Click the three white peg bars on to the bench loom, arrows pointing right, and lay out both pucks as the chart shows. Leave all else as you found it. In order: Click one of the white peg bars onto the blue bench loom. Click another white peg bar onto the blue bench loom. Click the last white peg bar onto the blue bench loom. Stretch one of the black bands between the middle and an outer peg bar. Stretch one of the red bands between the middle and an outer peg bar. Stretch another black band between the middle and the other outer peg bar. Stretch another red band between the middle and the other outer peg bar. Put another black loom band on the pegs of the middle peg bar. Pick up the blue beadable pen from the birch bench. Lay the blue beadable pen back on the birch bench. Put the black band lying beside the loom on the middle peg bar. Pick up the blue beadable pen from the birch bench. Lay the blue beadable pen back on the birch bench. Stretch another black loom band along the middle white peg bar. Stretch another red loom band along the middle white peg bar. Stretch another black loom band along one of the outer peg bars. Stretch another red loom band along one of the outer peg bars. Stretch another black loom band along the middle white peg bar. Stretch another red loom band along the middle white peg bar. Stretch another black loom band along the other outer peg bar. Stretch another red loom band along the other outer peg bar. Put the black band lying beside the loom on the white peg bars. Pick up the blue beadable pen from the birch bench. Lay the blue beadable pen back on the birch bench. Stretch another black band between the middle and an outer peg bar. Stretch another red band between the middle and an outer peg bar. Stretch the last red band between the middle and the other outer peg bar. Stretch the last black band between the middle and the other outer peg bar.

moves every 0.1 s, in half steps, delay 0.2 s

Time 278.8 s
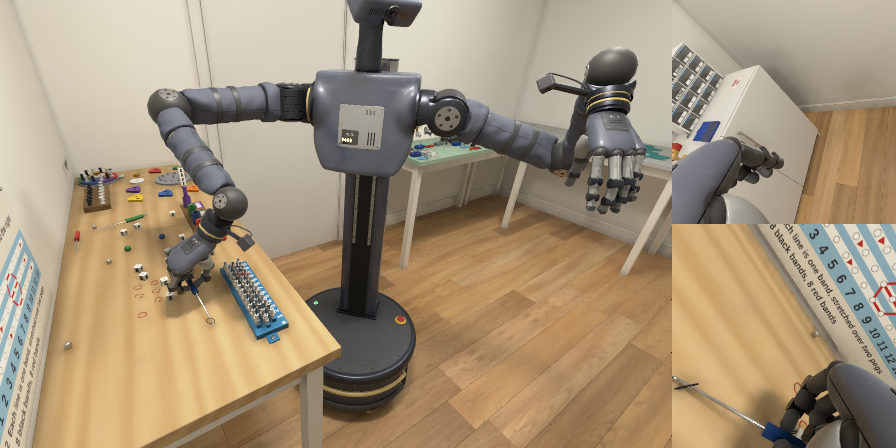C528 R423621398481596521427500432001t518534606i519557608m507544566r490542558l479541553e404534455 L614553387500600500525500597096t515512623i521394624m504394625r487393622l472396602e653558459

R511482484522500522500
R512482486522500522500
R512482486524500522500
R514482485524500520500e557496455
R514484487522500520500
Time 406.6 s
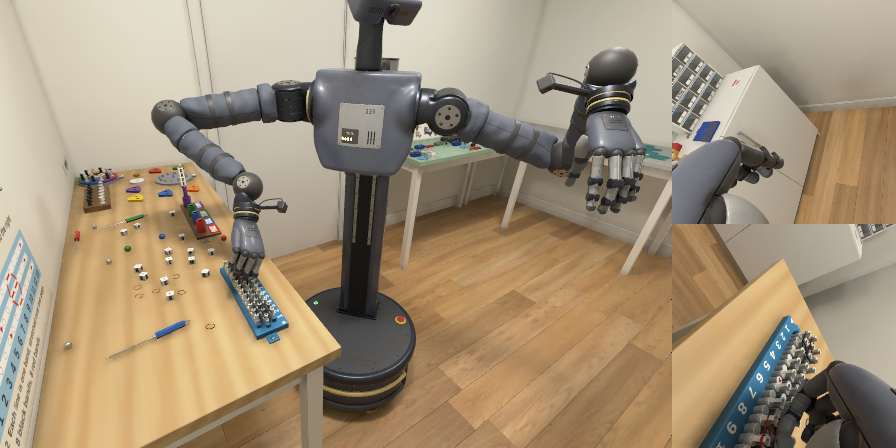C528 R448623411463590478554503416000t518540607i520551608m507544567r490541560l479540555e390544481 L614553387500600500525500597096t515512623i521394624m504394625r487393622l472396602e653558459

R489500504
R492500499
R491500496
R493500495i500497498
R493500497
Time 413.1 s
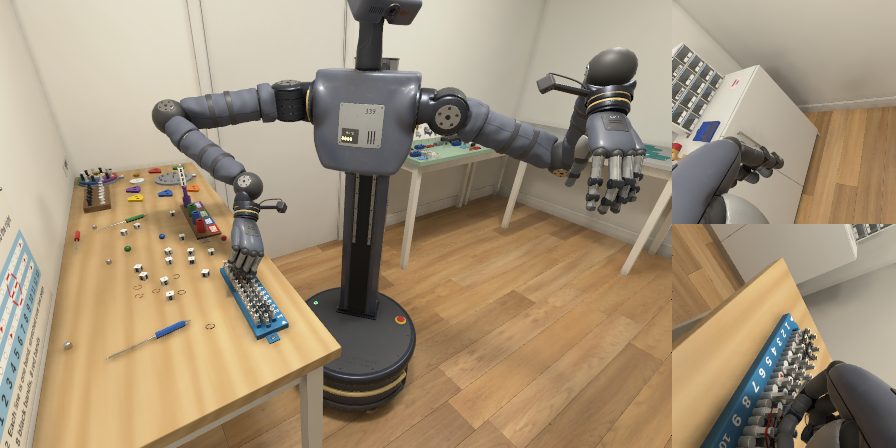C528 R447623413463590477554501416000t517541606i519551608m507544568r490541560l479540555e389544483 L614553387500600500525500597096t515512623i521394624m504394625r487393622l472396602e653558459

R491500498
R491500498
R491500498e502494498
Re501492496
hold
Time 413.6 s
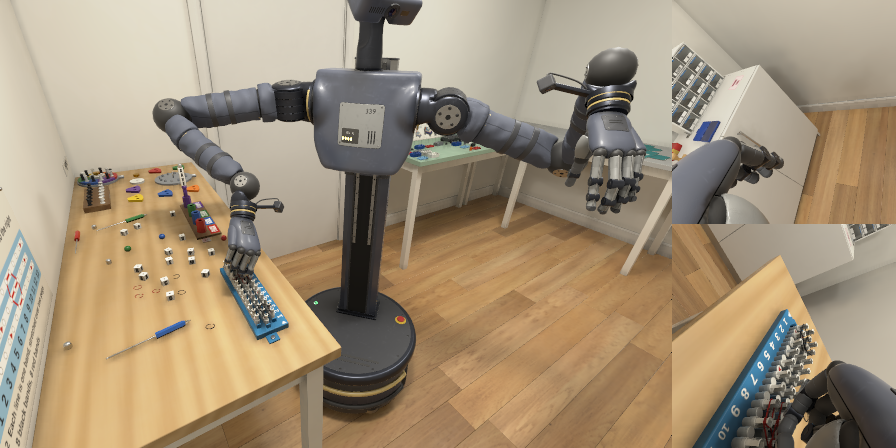C528 R445623412463590476554500416000t517541606i519551608m507544568r490541560l479540555e389543485 L614553387500600500525500597096t515512623i521394624m504394625r487393622l472396602e653558459

hold
hold
R495502497t501505498i501495497m500500499r500501499l500501499
R493502495502500498500m500500498r500501498
R493502493505500493500m500500497l500501498
R492504491508500486500r500501498
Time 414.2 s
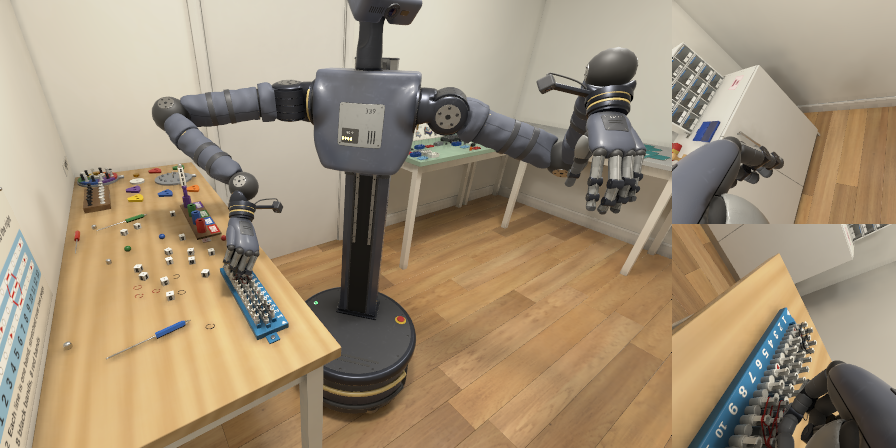C528 R444623412464590477554500416000t517541606i519551608m507544567r490542559l479541554e389542484 L614553387500600500525500597096t515512623i521394624m504394625r487393622l472396602e653558459

R492504491512500479500m500501498
R495502493516500477500l500500499
R499500494514500479500
R501502494509500484500r499500499
R501502496504500491500m500500499
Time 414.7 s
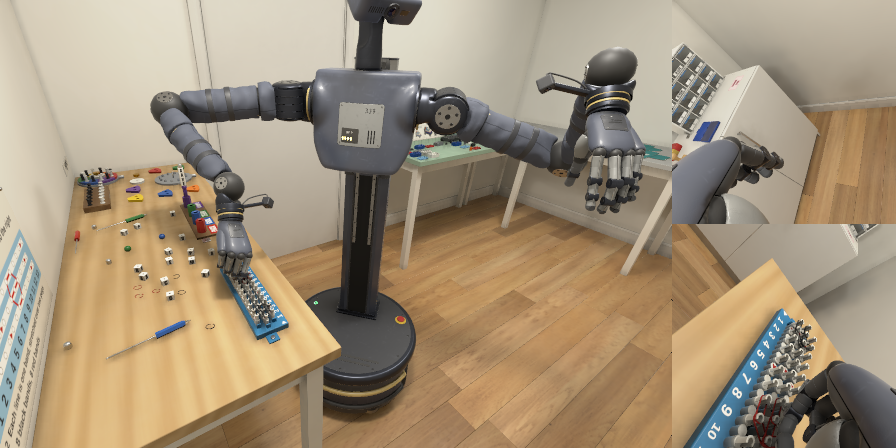C528 R444623410478597486554500416000t517541607i519551608m507545564r490543557l478541552e388539485 L613553387500600500525500597096t515512623i521394624m504394625r487393622l472396602e653558459

hold
Ri501496498
Rt501503499i501498499
Rt500502499m499500501r500500501l500500501
Rt500500499i500501499m499499503r500500502
Rt500497500i499505500m500498507r501498506l501498503
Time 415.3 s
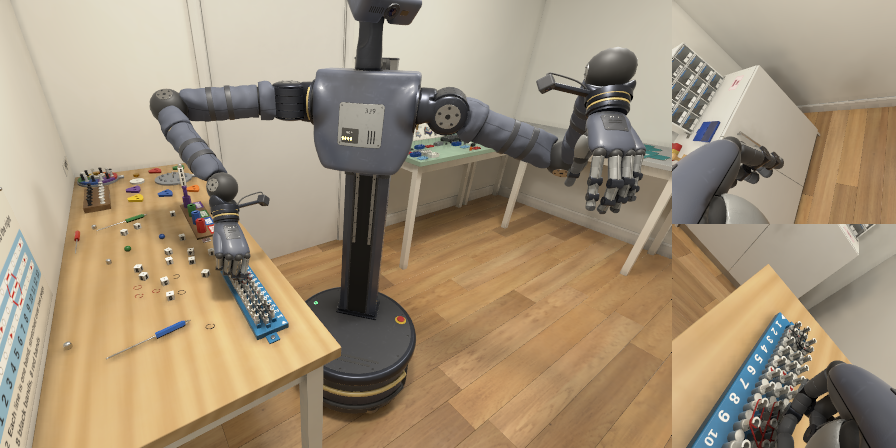C528 R444624410483598489554500416000t517541607i520551608m507545563r489542557l478541552e388537485 L614553387500600500525500597096t515512623i521394624m504394625r487393622l472396602e653558459

Rt500495500i499507500m500499509r500499504l501499504
Rr500497504
Ri499503500m500501504r500499503l500500502
Rt500497501m500500502r500499503l500500502
hold
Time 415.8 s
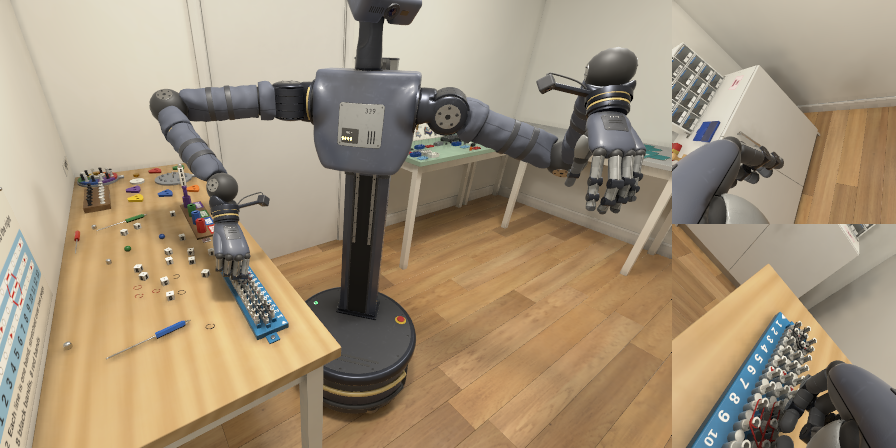C528 R444624410483598489554500416000t517537606i519557607m506543573r490540563l478540556e388537484 L614553387500600500525500597096t515512623i521394624m504394625r487393622l472396602e653558459

Rt501499501r500501502l500500502
R500498500
R500496500i500500501
R500488500t500501499i500499499m500500499l501499501
R498482502500502498500t500504498i501497498m500500497r500500497l501500498
R479480510501506496500t500501500i500499500m500501500r500499500l501500500
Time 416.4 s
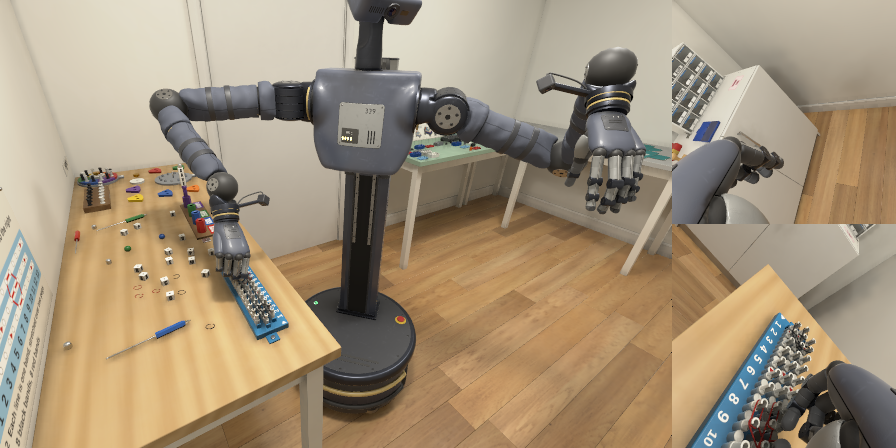C528 R444623410483598489554500416001t518535607i518558608m506543574r490540566l478539559e388537485 L614553387500600500525500597096t515512623i521394624m504394625r487393622l472396602e653558459

R452484517501510494500m500500501r500500501l500500501
R425490526500516490500
R406496533500520488500
R403504534500520488500e495508592
R408512533502518487500e498512578
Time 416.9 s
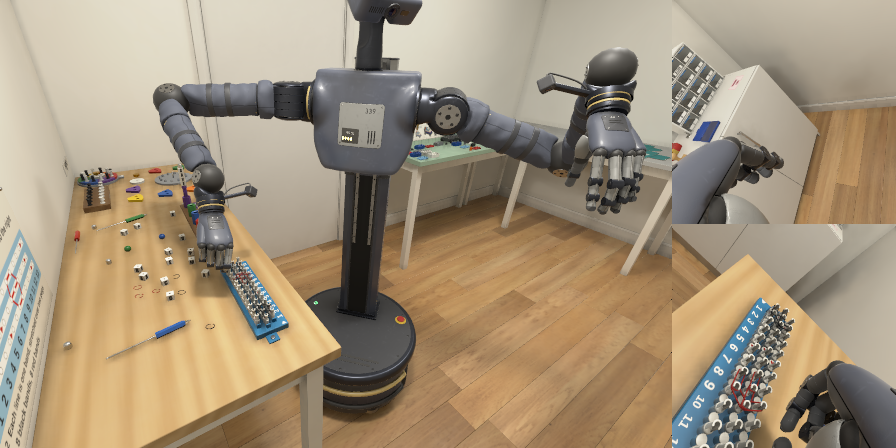C528 R430619415489599491544497410000t518536607i518557608m506543574r490540566l479539560e385535500 L614553387500600500525500597096t515512623i521394624m504394625r487393622l472396602e653558459

R416522530502518489500
R422530527500518490500
R426536528500516490500
R430534527501514492500
R445526520501512494500
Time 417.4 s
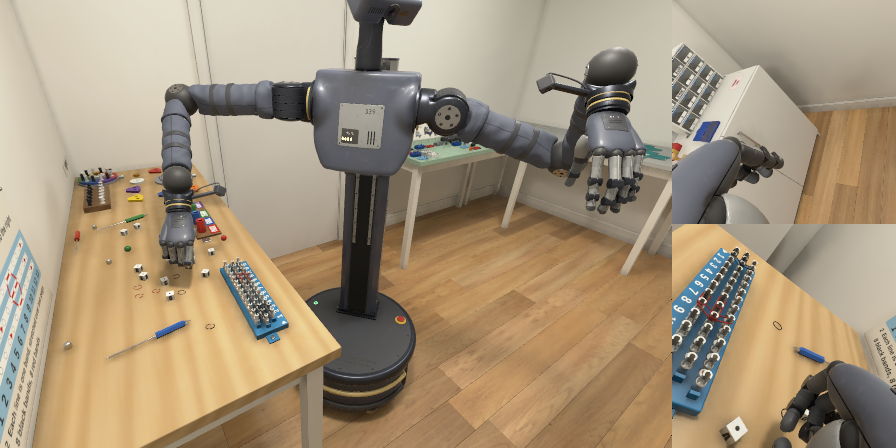C528 R408625423499600493528493404000t518536607i518557608m506543574r490540567l479539560e386537515 L614553387500600500525500597096t515512623i521394624m504394625r487393622l472396602e653558459

R462518513501508496500
R481508506
hold
hold
hold
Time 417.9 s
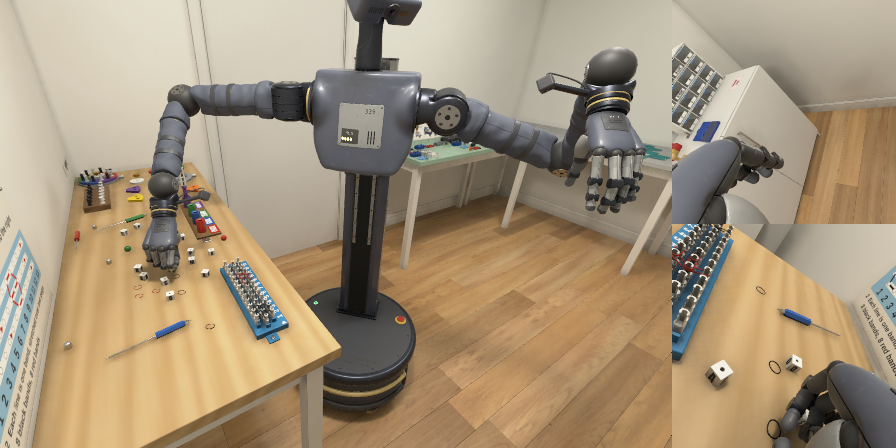C528 R399629426502600493522493403000t518536607i518557608m506543574r490540567l479539560e386537517 L614553387500600500525500597096t515512623i521394624m504394625r487393622l472396602e653558459

R502504500
R502510498
R500516498500502500500
R500518498
R500516498
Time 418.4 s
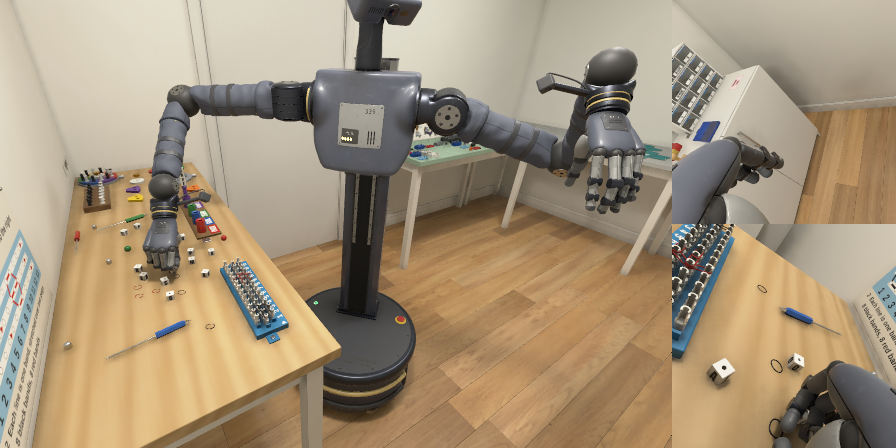C528 R399631426501600493522493403000t518536607i518557608m506543574r490540567l479539560e386538515 L614553387500600500525500597096t515512623i521394624m504394625r487393622l472396602e653558459

R500514500
R500510500
R500506500e502506500
Re500506502
hold
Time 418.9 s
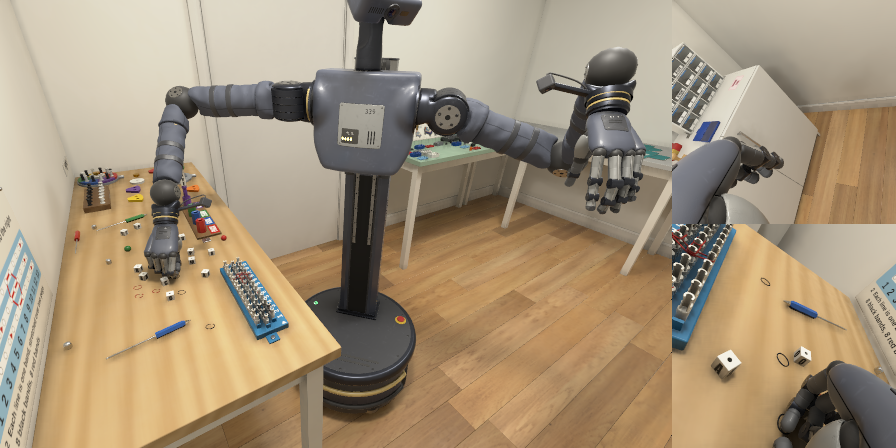C528 R400634425501600493522493403000t518536606i518557608m506543574r490540567l479539560e385538513 L614553387500600500525500597096t515512623i521394624m504394625r487393622l472396602e653558459

Rt499499501
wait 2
R500502500i500501500
Rt500502501i501496500
Rt500503500i501495500
Rt500504500
Rt500503500i500495499
Rt500503500i500496499
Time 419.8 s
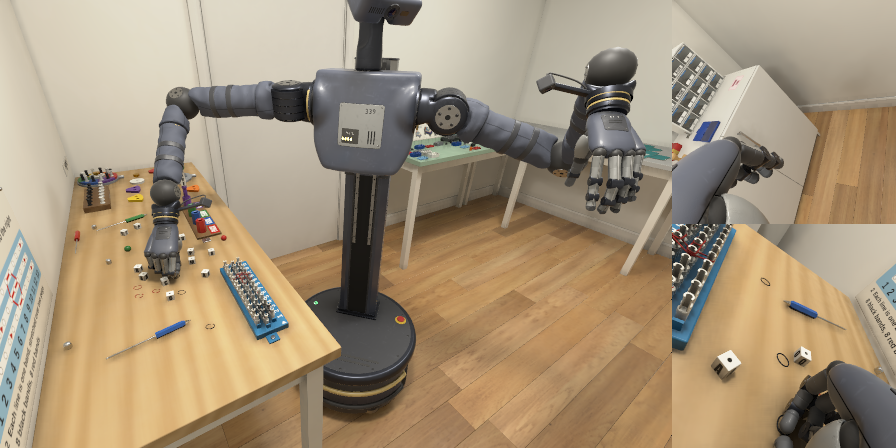C528 R400634425501600493521493403000t518539606i519554608m506543574r490540567l479539560e386539514 L614553387500600500525500597096t515512623i521394624m504394625r487393622l472396602e653558459

Rt500503500i500496499
Rt500504500i501496499
Rt500504500i501496499
R500502500t500500499i500499499
Rt500503498i500496498m500500499r500500498l500500499
Rt501504497i501495497m500500497r500500497l501500497
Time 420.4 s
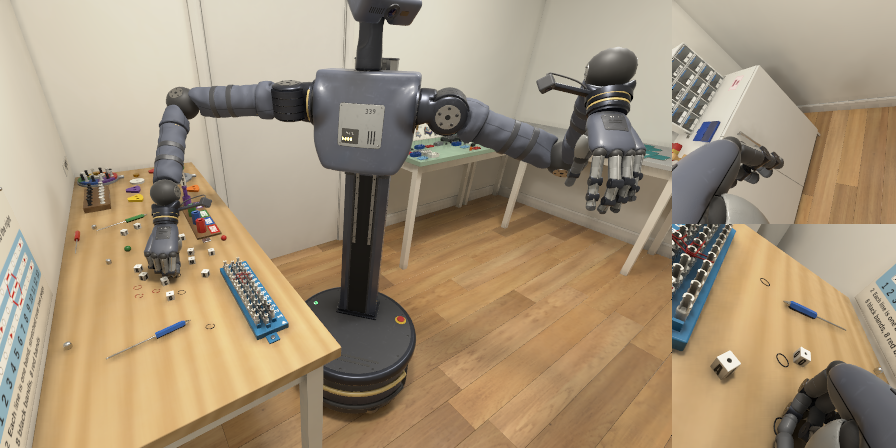C528 R400634425501600493521493403000t518541607i519551608m506543574r490540566l479539560e386539514 L614553387500600500525500597096t515512623i521394624m504394625r487393622l472396602e653558459

Rr500500497
Rm500500497r500500497l501501497
Rm500500497r500500497
Rm500500497r500500497l500500498
Rm500500497r500500497l500500498
R500498502t500504498m500500497l500500498
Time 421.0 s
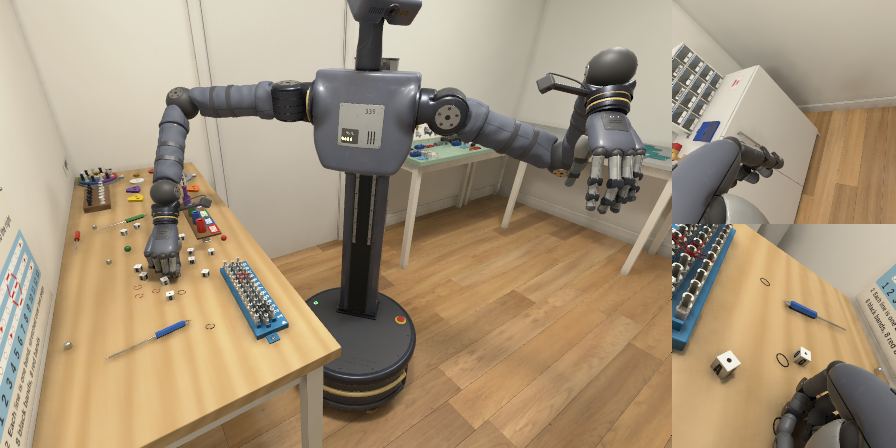C528 R400634425501600493521493403000t518541607i520551608m507543569r490540561l479540555e386539514 L614553387500600500525500597096t515512623i521394624m504394625r487393622l472396602e653558459

R500494502i500496498r500501498l500501498
R504486497m500501499l500501499
R507478493r500502499
R514468487i500497498r500501500l500500501
R523462484m500500501
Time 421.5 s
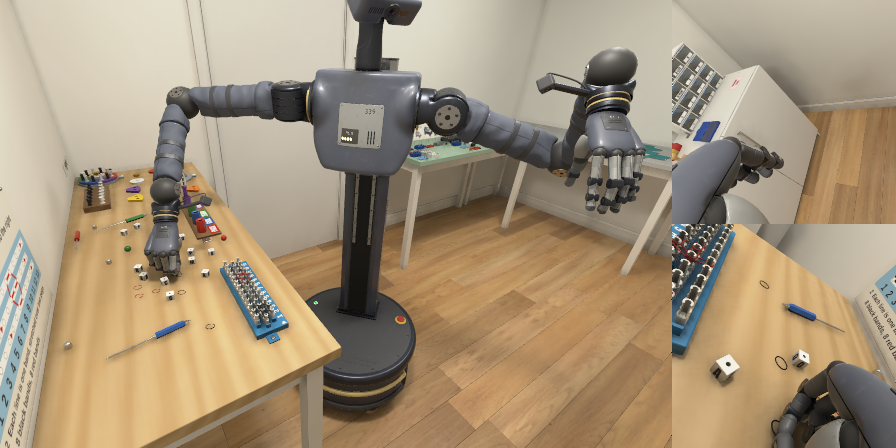C528 R400632425501600493522493403000t518541607i519551608m507544566r490541559l478541553e386538514 L613553387500600500525500597096t515512623i521394624m504394625r487393622l472396602e653558459

R529462478r500500501
R534466473
R545472465
R552478460
R555482457
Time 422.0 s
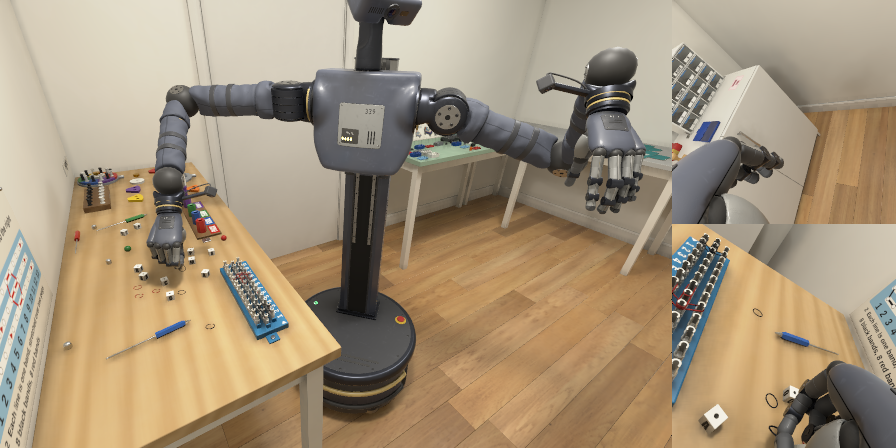C528 R407623420501600493521493403000t518541607i519551608m507544567r490542559l478541554e386537514 L614553387500600500525500597096t515512623i521394624m504394625r487393622l472396602e653558459

R554484462
R545486467
R532488476
R518494487m500500501
hold
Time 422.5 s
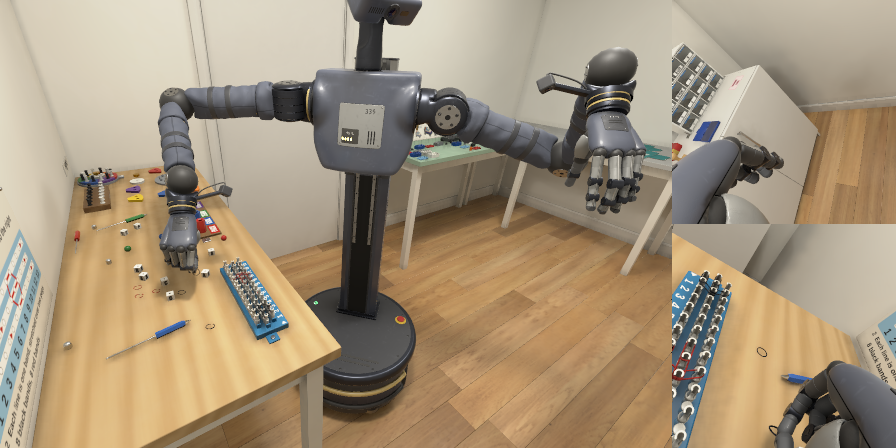C528 R421618409501600493521493403000t518541607i519551608m507544567r490542559l478541554e385539503 L614553387500600500525500597096t515512623i521394624m504394625r487393622l472396602e653558459

hold
hold
hold
R500522498
R499544494
R497558492
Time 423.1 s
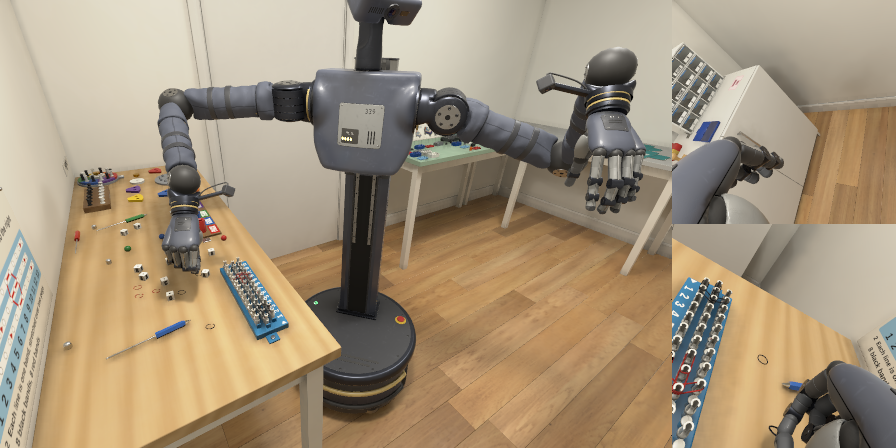C528 R422620409501600493521493403000t518541607i519551608m507544567r490542559l478541554e386539501 L614553387500600500525500597096t515512623i521394624m504394625r487393622l472396602e653558459

R497558494
R496544503
R496526509
R498514511t500501499i500499499m500500502r500500502l500500501
R498510509t500498499i500503499l500500502
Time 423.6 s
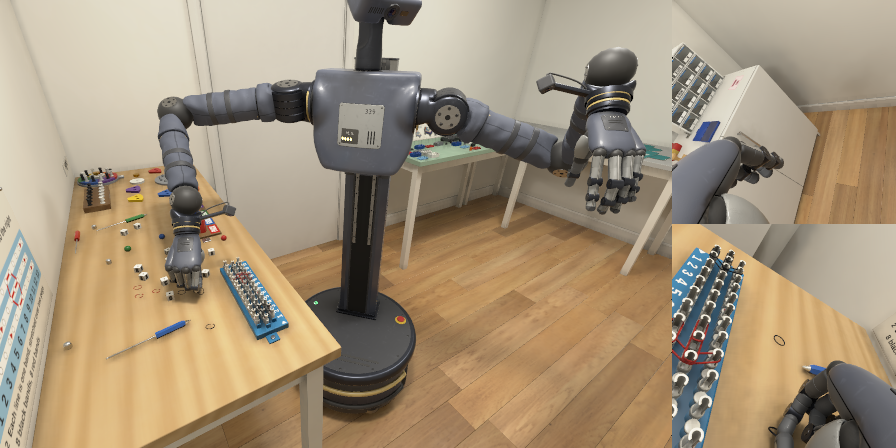C528 R421632408502600493522493403000t518541607i519551608m507544567r490542559l478541554e386544497 L614553387500600500525500597096t515512623i521394624m504394625r487393622l472396602e653558459

R499508506t500496500i499506500m500500502l501498505
Rt500496500i499506500m500500502r500500502
R498498500m500500502
R500492500m500500502r499500502
R500486502m499500502r499500502l500500501
